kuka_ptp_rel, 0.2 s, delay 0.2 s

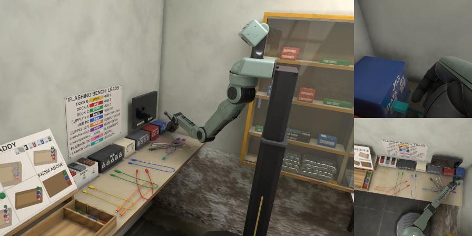R joints 38 32 65 -14 -51 73, 689 -484 32, 60 1 -80, -6 -100 -6, 6, tips 22 38 128, 24 75 131, 8 52 90, -13 49 80. Torso joints 604. Base. Camera -84 1369 817, 33 -89 -31, -93 -37 7

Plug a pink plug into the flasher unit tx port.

PTP_REL {A1 0.77, A2 -1.56, A3 5.97, A4 1.97, A5 -3.92, A6 -2.91}
GRIP(15.7)
SET_thumb({thumb_x 0.0, thumb_y -1.7, thumb_z 0.0})
SET_index({index_x -0.5, index_y 2.2, index_z 0.4})
